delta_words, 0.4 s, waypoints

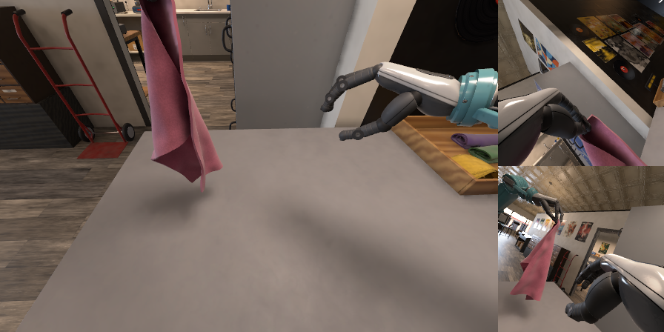R 150 164 290, -63 74 21, -45 -57 68, 40, tips 15 20 124, 21 74 125, 5 75 125. L -126 2 326, 40 72 57, -41 70 -59, 0, tips 11 -46 124, 21 -44 123, 1 -52 126. Base. Head 0 43. Camera 1285, 0 68 73, 100 0 0

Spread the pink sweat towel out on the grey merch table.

R up 1 near 2 ccw 1 open 1t500500500i500500500m500500500 L right 2 up 4 near 4 tipaway 0t507470484i498516491m504513493 B500500500
